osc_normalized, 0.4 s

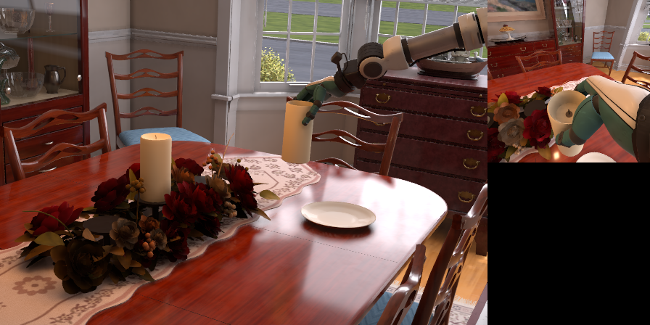R 919 -332 1041, 37 44 -82, 78 -63 1, 67, tips 14 7 124, 21 88 125, 4 90 125, -13 86 121. Camera 223 1232 1406, 46 -84 -28, -87 -49 5

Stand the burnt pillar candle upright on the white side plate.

[-0.490, -0.197, -0.227, 0.000, 0.000, 0.000, -0.08, 0.000, 0.000, 0.000, 0.000, 0.000, 0.000, 0.000, 0.000, 0.000, 0.000, 0.000, 0.000]
